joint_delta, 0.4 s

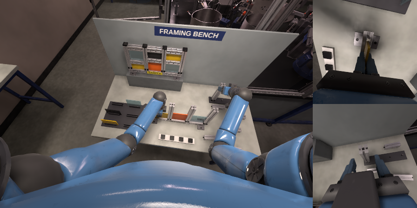R joints 31 15 91 17 -64 -24, 615 -468 212, 70 -11 -71, -15 -99 0, 58. L joints -30 21 67 0 -89 -69, 496 -24 69, -1 0 -100, 99 -16 -1, 8. Torso joints 845. Base. Camera 97 -1 909, 50 0 -86, -1 -100 0

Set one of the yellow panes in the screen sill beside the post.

R499501498500501500500 L500503483500514500492 B500500500
